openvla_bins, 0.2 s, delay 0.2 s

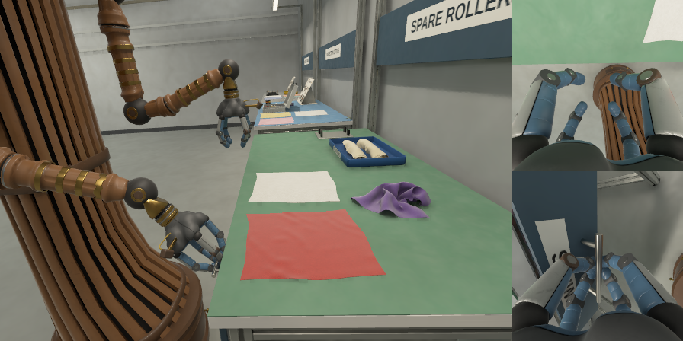R -99 252 736, 70 69 22, -47 20 86, 2, tips 0 -9 176, 11 2 177, 1 12 176, -9 2 177. L -84 -122 1112, 7 94 35, 66 22 -72, 70, tips 0 45 179, 44 0 179, 0 -45 179, -44 0 179. Base. Camera 1186, -7 -94 -34

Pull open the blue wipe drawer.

124 128 129 128 128 128 0 128 128 128 128 128 128 128 128 128 128 128 128 128 128 128 128 128 128 91 128 128 128 128 128 128 128 128 128 128 128 128 128 128 128
